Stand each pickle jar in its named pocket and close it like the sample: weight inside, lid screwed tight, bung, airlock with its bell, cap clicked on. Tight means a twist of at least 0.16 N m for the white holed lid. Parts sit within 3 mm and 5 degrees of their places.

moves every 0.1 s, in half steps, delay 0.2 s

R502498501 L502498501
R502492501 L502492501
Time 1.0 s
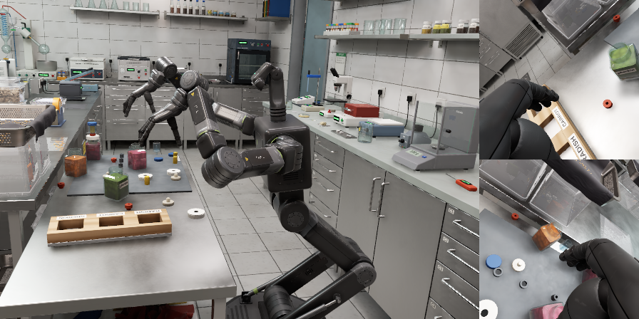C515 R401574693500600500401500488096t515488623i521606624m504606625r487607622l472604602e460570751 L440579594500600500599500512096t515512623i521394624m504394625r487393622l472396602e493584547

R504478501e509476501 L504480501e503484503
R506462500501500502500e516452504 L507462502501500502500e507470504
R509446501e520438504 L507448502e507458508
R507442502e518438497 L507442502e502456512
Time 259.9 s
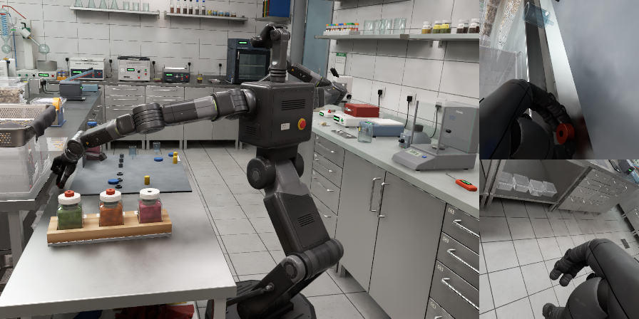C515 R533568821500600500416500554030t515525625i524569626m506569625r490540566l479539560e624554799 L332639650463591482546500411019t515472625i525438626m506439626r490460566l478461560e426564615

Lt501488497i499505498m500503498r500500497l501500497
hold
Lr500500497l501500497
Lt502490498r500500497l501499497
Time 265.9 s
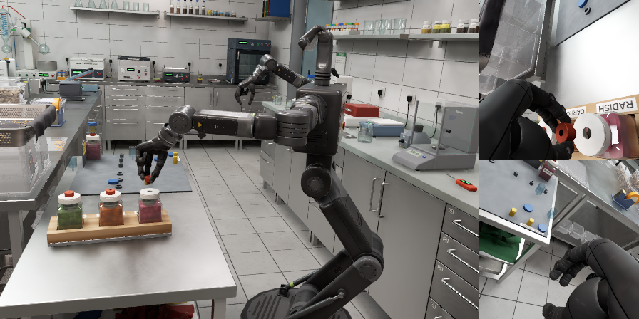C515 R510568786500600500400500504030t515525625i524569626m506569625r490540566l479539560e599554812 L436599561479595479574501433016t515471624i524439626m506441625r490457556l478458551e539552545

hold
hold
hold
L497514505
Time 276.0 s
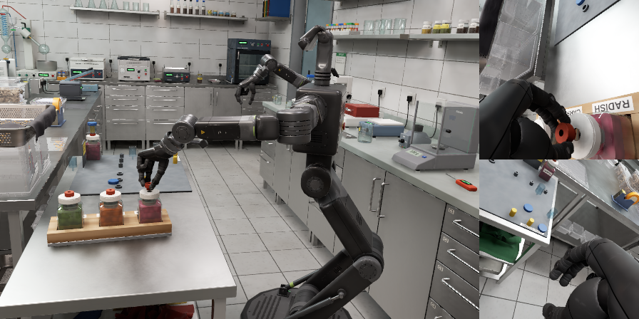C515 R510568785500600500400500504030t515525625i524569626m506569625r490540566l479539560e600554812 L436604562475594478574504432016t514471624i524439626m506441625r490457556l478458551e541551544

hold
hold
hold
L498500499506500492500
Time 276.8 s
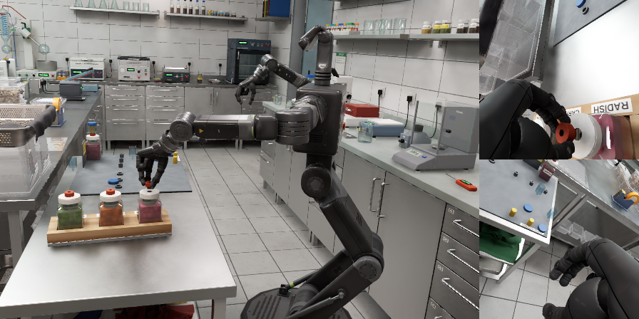C515 R511568785500600500400500504030t515525625i524569626m506569625r490540566l479539560e600554812 L436603562480596482574503433016t515471624i524439626m506441625r490457556l478458551e539552545

L494506494528500475500
L494506495525500478500t502491498
L495506497518500482500
L496502499509500489500
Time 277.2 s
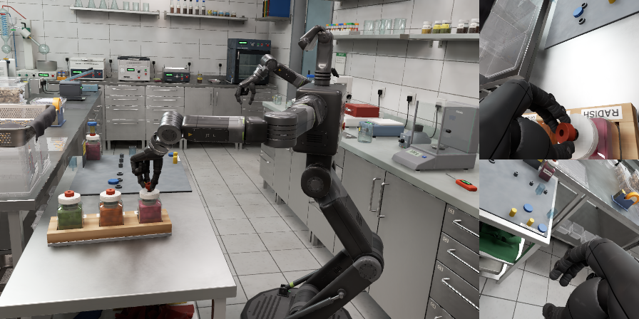C515 R510568785500600500400500504030t515525625i524569626m506569625r490540566l479539560e600554812 L436605561496600498574502433016t515471624i524439626m506441625r490457556l478458551e530555548

L498500499
L498498499
L499500498499500502500
L501500502494500506500
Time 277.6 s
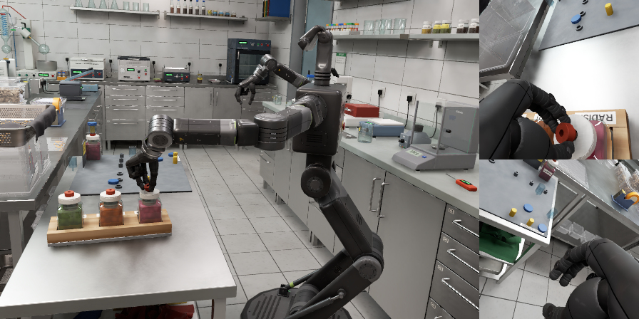C515 R510568785500600500400500504030t515525625i524569626m506569625r490540566l479539560e600554812 L435606561505600507574501433016t515471624i524439626m506441625r490457556l478458551e525557550

L504500505487500512500
L506500506480500517500
L509500508475500522500
L509502510472500525500
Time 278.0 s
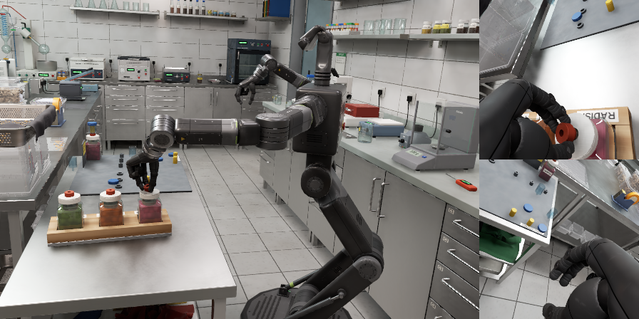C515 R510568785500600500400500504030t515525625i524569626m506569625r490540566l479539560e600554812 L435606561500600503574501433016t515471624i524439626m506441625r490457556l478458551e527556549

L509502510474500525500
L507504508481500519500
L504506507488500510500
L501506504495502504500
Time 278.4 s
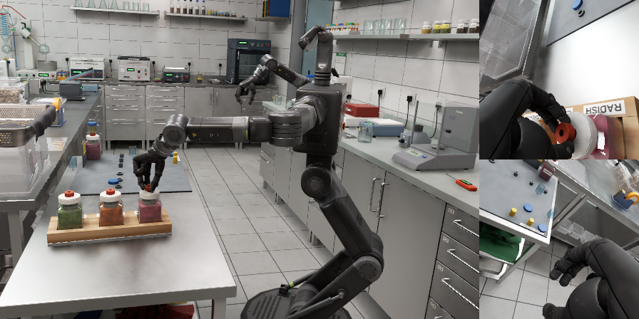C515 R510568785500600500400500504030t515525625i524569626m506569625r490540566l479539560e600554812 L436606562485598485574502433016t515471624i524439626m506441625r490457556l478458551e536553546

Lt501491498
L501506502499500498500
hold
hold
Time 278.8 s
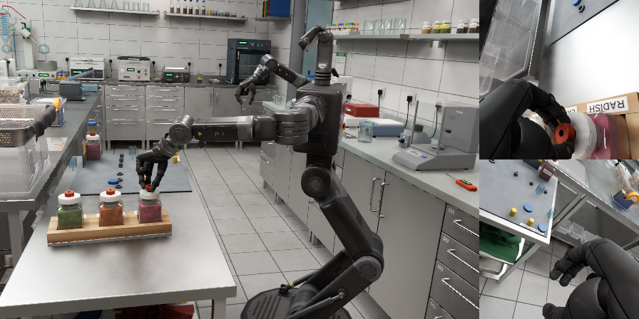C515 R511568785500600500400500504030t515525625i524569626m506569625r490540566l479539560e600554812 L436606562479596481573502432016t514471624i524440626m506441625r490457556l478458551e538552545

hold
L500498500
L500490500
L500484500
L498480501
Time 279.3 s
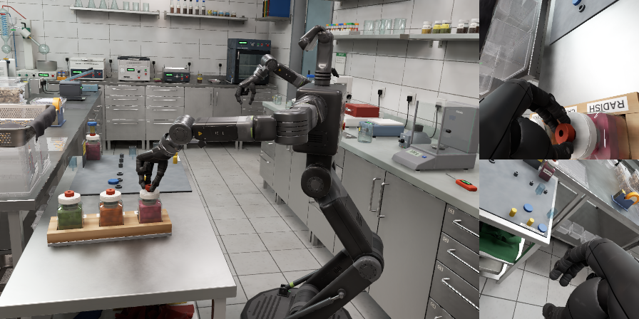C515 R511568785500600500400500504030t515525625i524569626m506569625r490540566l479539560e600554812 L437606562479596480574502432016t514471624i524440626m506441625r490457556l478458551e539552545

L501484502
hold
hold
hold
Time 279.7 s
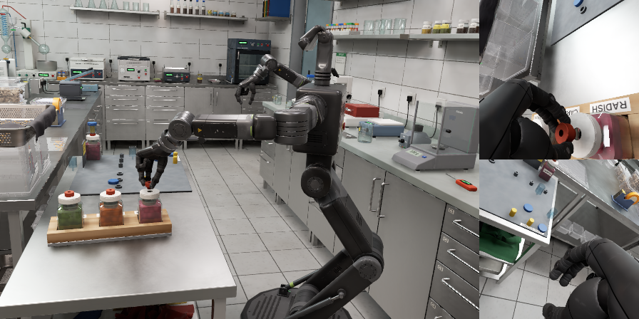C515 R510568785500600500400500504030t515525625i524569626m506569625r490540566l479539560e600554812 L437603562480596480574502432016t514471624i524440626m506441625r490457556l478458551e539552545

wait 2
L498502499512500490500
L495506497524500482500
L490508495532500475500t503491498
L489508493532500474500
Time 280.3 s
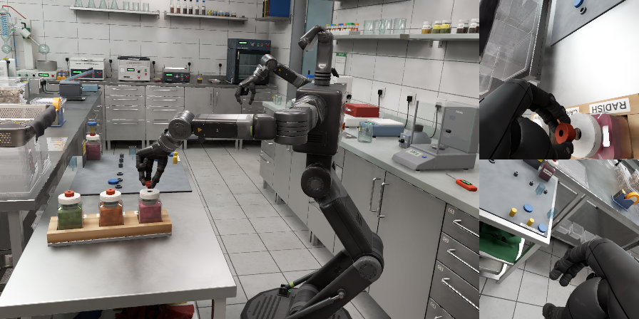C515 R511568785500600500400500504030t515525625i524569626m506569625r490540566l479539560e600554812 L437603562482597482574501432016t514471624i524440626m506441625r490457556l478458551e538552545

L492506494526500477500
L495504497518500484500
L498502499510500491500
hold
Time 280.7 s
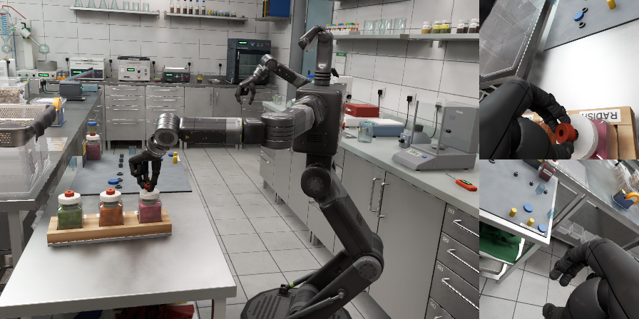C515 R510568785500600500400500504030t515525625i524569626m506569625r490540566l479539560e600554812 L436605561498600503574503433016t514471624i524439626m506441625r490457556l478458551e529556549

L498498499
L498498499498500501500
L501500502494500506500
L504500505487500512500
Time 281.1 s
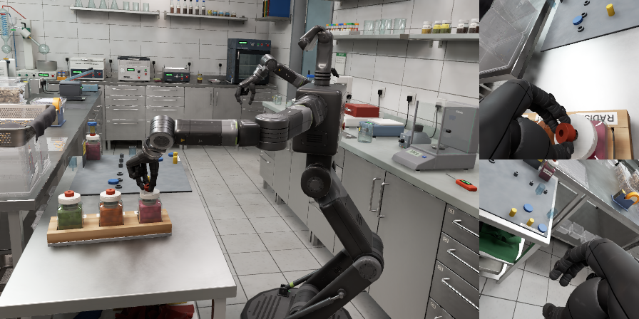C515 R510568785500600500400500504030t515525625i524569626m506569625r490540566l479539560e600554812 L435606561503600508574503433016t514471624i524439626m506441625r490457556l478458551e526557550

L506502506478500517500
L507502508474500523500
L509504510472500525500
L509506510474500523500
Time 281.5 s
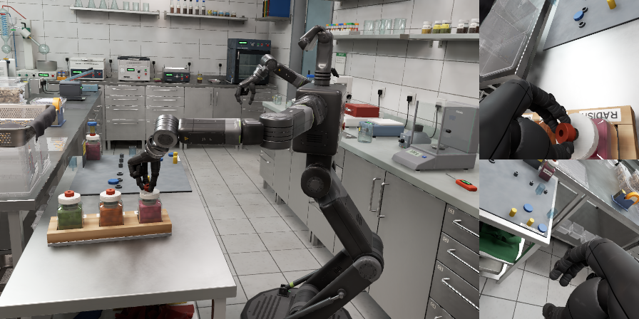C515 R510568785500600500400500504030t515525625i524569626m506569625r490540566l479539560e600554812 L435606561496600499574503433016t514471624i524440626m506441625r490457556l478458551e530555548

L507506508480500517500
L502506506489500512500
hold
L499506502498500501500
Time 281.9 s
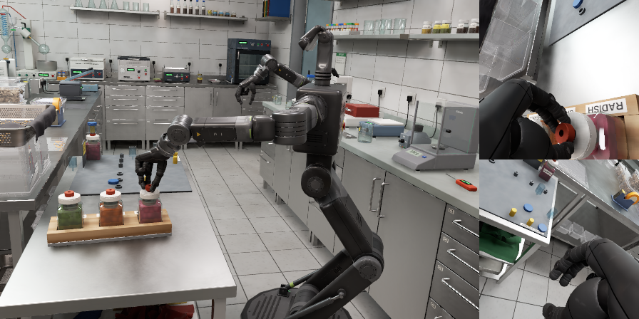C515 R511568785500600500400500504030t515525625i524569626m506569625r490540566l479539560e600554812 L436606562482597484574503432016t514471624i524440626m506441625r490457556l478458551e538552545

hold
hold
L498502501
L500500500
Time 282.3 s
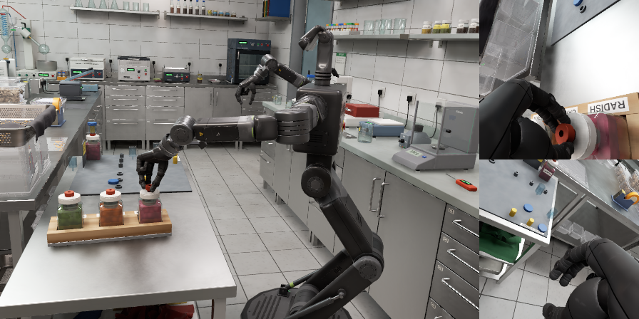C515 R511568785500600500400500504030t515525625i524569626m506569625r490540566l479539560e600554812 L437606562478595480574503432016t514472624i524440625m506441625r490457556l478458551e539551545

hold
L498500501
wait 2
Lt502495499i499503499
Lt500499500i499500500m500501500
Lt500501500i500499500m500499500
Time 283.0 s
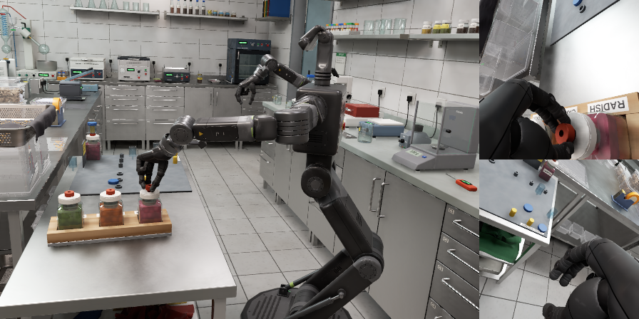C515 R511568785500600500400500504030t515525625i524569626m506569625r490540566l479539560e600554812 L437606562478596480573503432016t514472624i524440626m506441625r490457556l478458551e539551545

Lt500502500i500498500m500498500
Lt500502500i500497500m500497500
Lt500502500i500496500m500496500
Lt501504500i500491500m500492500r500501504l500500502
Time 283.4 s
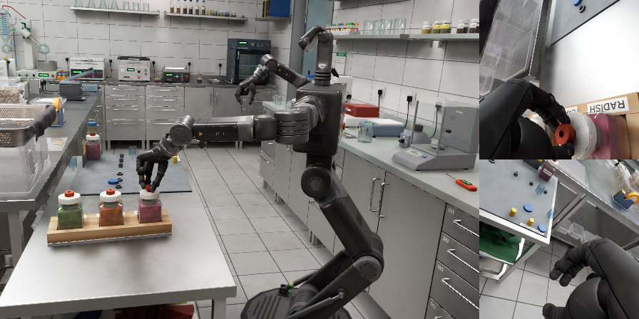C515 R511568785500600500400500504030t515525625i524569626m506569625r490540566l479539560e600554812 L436606562478596480574503432019t514474625i524439626m506440625r490457556l478458551e539551545

Lt501502500i500490500l500501503
Lt501500500r500502507l501502506
Lt501498500i501495500
Li501498500r500500503l500500503
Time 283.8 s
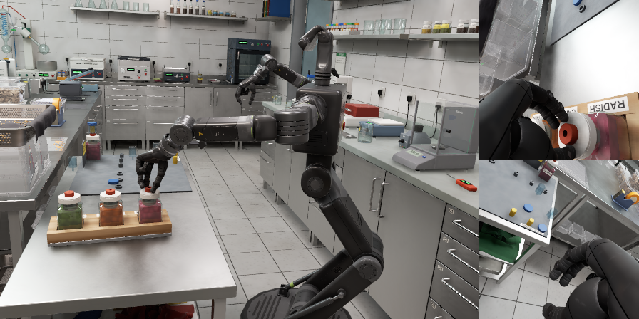C515 R510568785500600500400500504030t515525625i524569626m506569625r490540566l479539560e600554812 L436606562478596480574503432030t514477625i523431625m506433625r490458559l478459553e539551545

Lr500500502l500500502
Li500501500r500500502
hold
Li500502500r500500502l500500501
hold
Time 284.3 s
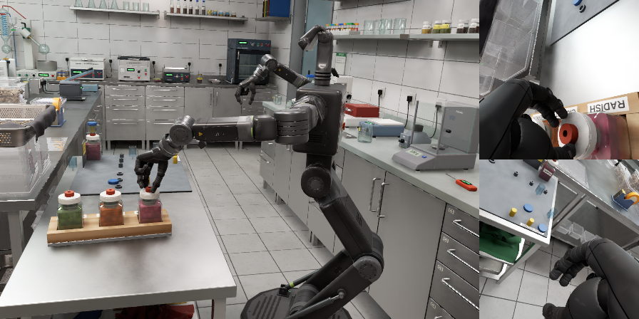C515 R510568785500600500400500504030t515525625i524569626m506569625r490540566l479539560e600554812 L436606562478596480574503432031t515475625i524428625m506431625r490459565l478460559e539551545

Li500503501
hold
Li500503500
L500496500t500505500i500497500m500494500
L500488500t500506500i500495499m500493500
L500472500i500494499
L501454502i500497500
L501454502i500499500
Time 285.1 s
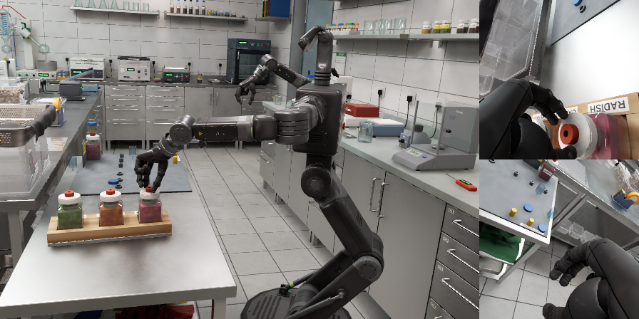C515 R510568785500600500400500504030t515525625i524569626m506569625r490540566l479539560e600554812 L436606562478596480574503432035t515478625i524428626m506428625r490459566l478460559e539551545

Lt500501500
hold
hold
hold
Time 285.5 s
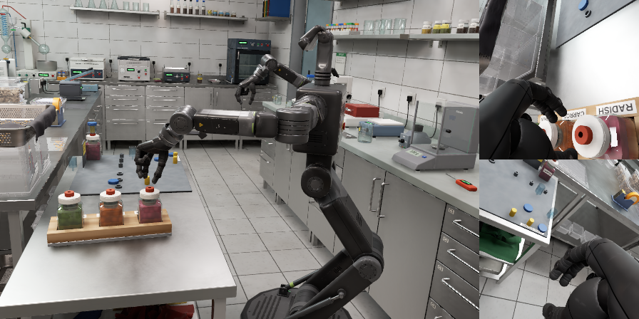C515 R510568785500600500400500504030t515525625i524569626m506569625r490540566l479539560e600554812 L437598562478596480574503432042t515481625i524424625m506425625r490459566l478460559e539551545

hold
L499498502
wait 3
L482494518503492497500t500505500i500495500m500495500
L463492536506484494500t500506500i500494500m500494500
L446494556510476491500
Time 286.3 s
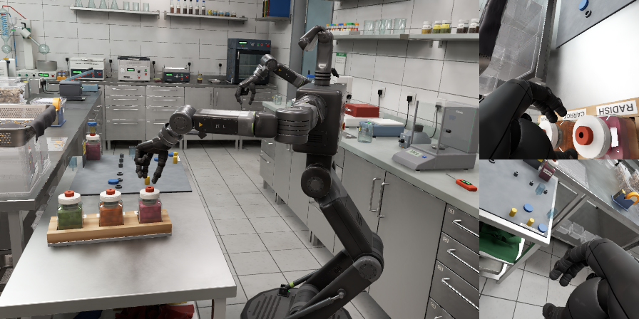C515 R510568785500600500400500504030t515525625i524569626m506569625r490540566l479539560e600554812 L436598562479596480574503433043t515482625i524424625m506424625r490459566l478460559e539551545

L438500565512472490500
L434508571512470490500
L434518571512470490500
L434530571514470491500e424524546
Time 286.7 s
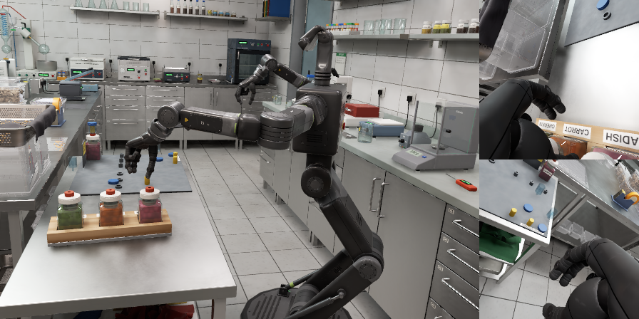C515 R510568785500600500400500504030t515525625i524569626m506569625r490540566l479539560e600554812 L426598573488598485584502446054t515487625i524419625m506419625r490459566l478460559e528555549

L437540567515470493500e432518546
L440548562513472494500e437520548
L445552559513474494500
L453550552511478496500
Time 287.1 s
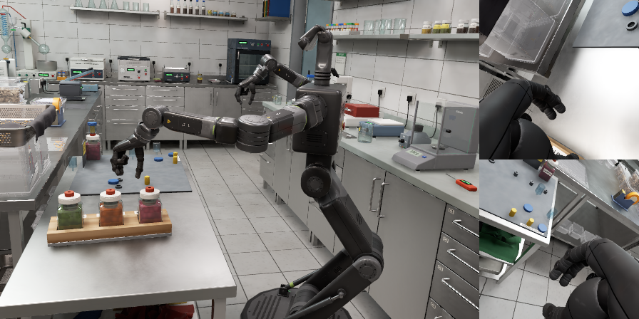C515 R510568785500600500400500504030t515525625i524569626m506569625r490540566l479539560e600553812 L414605587496600493593501464054t515487625i524419625m506419625r490459566l478460559e513560558

L464544540508482500500
L482526522504490499500
L494510508
L500498500
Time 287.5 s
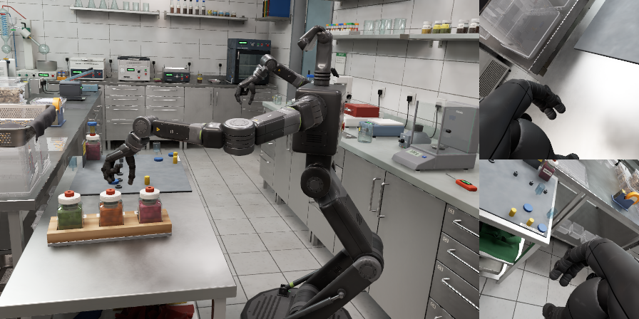C515 R510568786500600500400500504030t515525625i524569626m506569625r490540566l479539560e600554812 L405615597500600499598500478054t515487625i524419625m506419625r490459566l478460559e504565567

L501496498501500502500
hold
L502498499
B502498497
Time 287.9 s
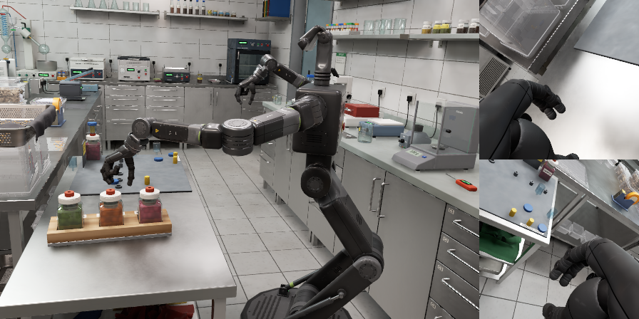C515 R510568786500600500400500504030t515525625i524569626m506569625r490540566l479539560e600554812 L404615597500600500598500479054t515487625i524419625m506419625r490459566l478460559e502566568

B508492487
B516483472
B523474458
B530466446
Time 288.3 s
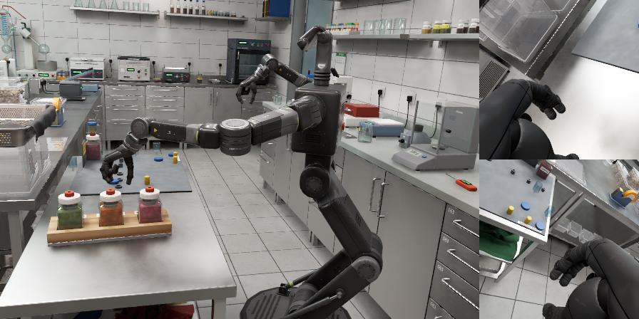C515 R512567789500600501400500507030t515525625i524569626m506569625r490540566l479539560e601554814 L402615603500600501597501476054t515487625i524419625m506419625r490459566l478460559e500566571

B535460436
B538456430
B539454427
B540453426
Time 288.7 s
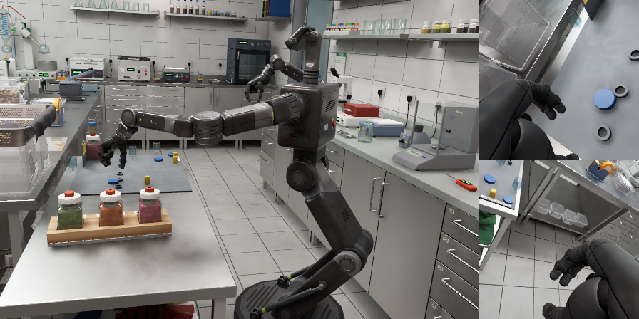C515 R524568819500600500403500524030t515525625i524569626m506569625r490540566l479539560e615554826 L384615655500600500592500460054t515487625i524419625m506419625r490459566l478460559e478566602

L504496499 B538456429
B534461437
B530465445
B524473457
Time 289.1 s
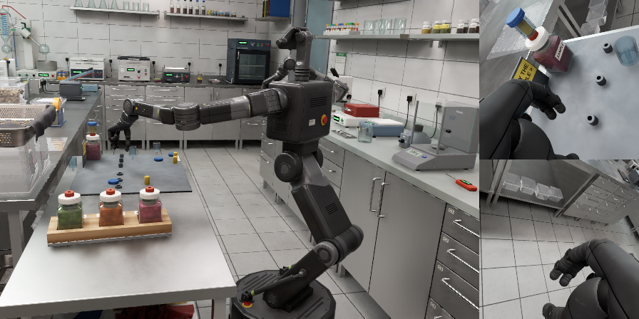C515 R546568852500600500410500544030t515525625i524569626m506569625r490540566l479539560e637554839 L374615721500600500581500441054t515487625i524419625m506419625r490459566l478460559e455566649

B516482471
B508492486
hold
hold
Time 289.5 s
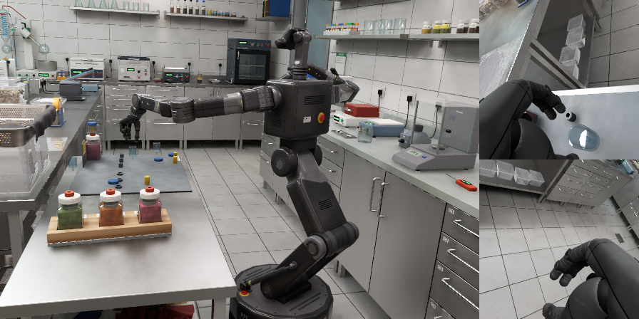C515 R562568868500600499416500554030t515525625i524569626m506569625r490540566l479539560e652554845 L376615758500600499574500432054t515487625i524419625m506419625r490459566l478460559e446566681

hold
hold
hold
hold
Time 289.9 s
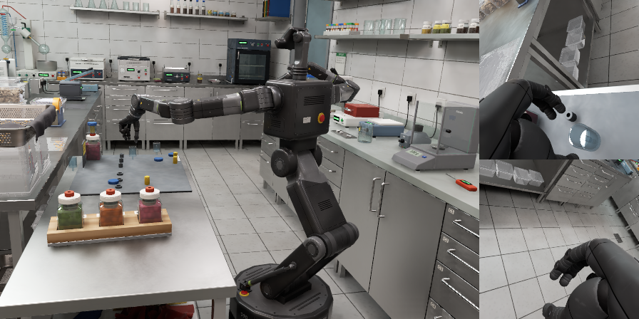C515 R561567866500600500416500554030t515525625i524569626m506569625r490540566l479539560e652554845 L375615756500600500574500432054t515487625i524419625m506419625r490459566l478460559e446566682

hold
hold
L501518498
L504536499
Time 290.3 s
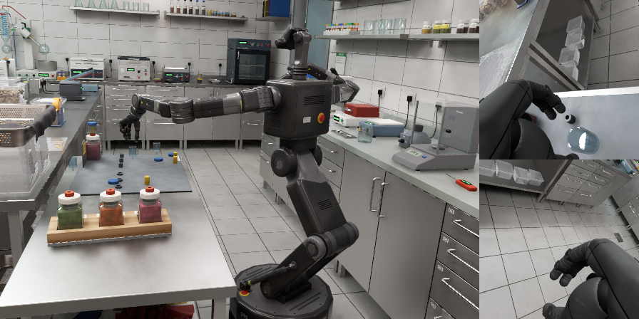C515 R561568867500600500416500554030t515525625i524569626m506569625r490540566l479539560e652554845 L375615757500600500574500432054t515487625i524419625m506419625r490459566l478460559e446566683

L504550499
L502548499
L502544499
L502534499
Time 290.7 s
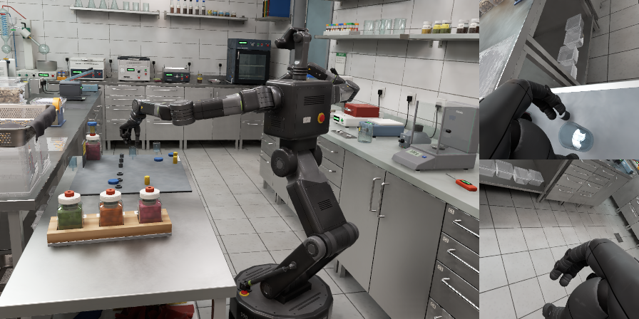C515 R561568867500600500416500554030t515525625i524569626m506569625r490540566l479539560e652554845 L376622757500600500574500432054t515487625i524419625m506419625r490459566l478460559e446568683

L502520499
hold
hold
hold
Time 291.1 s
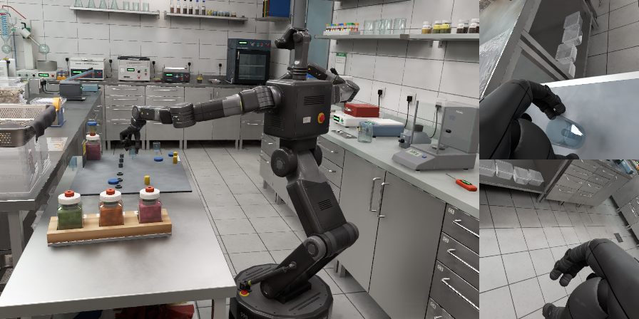C515 R561568867500600500416500554030t515525625i524569626m506569625r490540566l479539560e652554845 L376628757500600500574500432054t515487625i524419625m506419625r490459566l478460559e446571683

hold
hold
L501496498
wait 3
Lt500496500i500503500m500503500
Lt500493500i500505500m500505500
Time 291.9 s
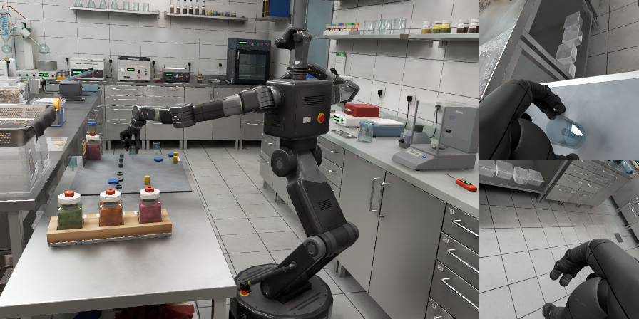C515 R561568867500600500416500554030t515525625i524569626m506569625r490540566l479539560e652554845 L376628757500600500574500432054t515487625i524419625m506419625r490459566l478460559e446571683

Li500505500m500505500
Lt500495500i500505500m500505500
Lt500496500i500505500m500505500
Lt500496500i500505500m500505500
Lt500495500i500505500m500505500
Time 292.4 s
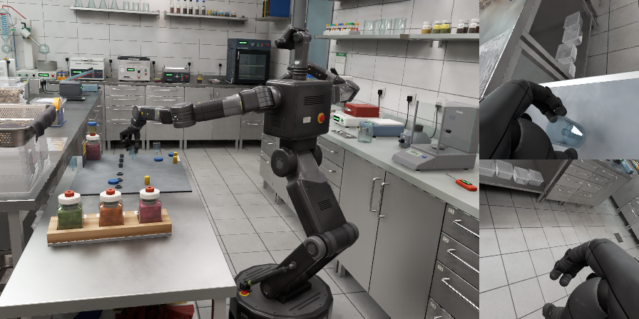C515 R561568867500600500416500554030t515525625i524569626m506569625r490540566l479539560e652554845 L376628757500600500574500432041t515481625i524424625m506424625r490459566l478460559e446571683

Lt500495500i500505500m500505500
Lt500495500i500505500m500505500
Lt500498500i500501500m500501500
Lt501493498i499502499m500502499r500500499
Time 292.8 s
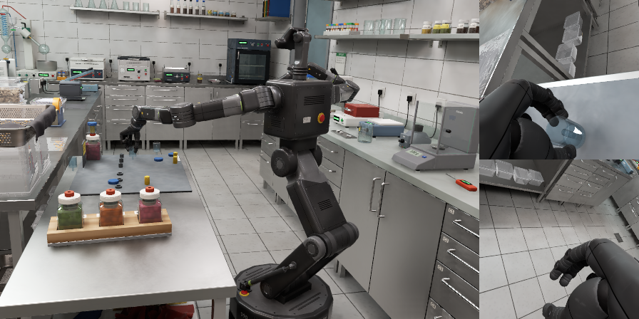C515 R561568867500600500416500554030t515525625i524569626m506569625r490540566l479539560e652554845 L376628757500600500574500432031t515476625i524430626m506431626r490459566l478460559e446571683

Lt501489497i499504499m500503498r500500497l501500497
Lm500504498
L501498498i499506499m500505498r500500497
Lr500500497l501500498
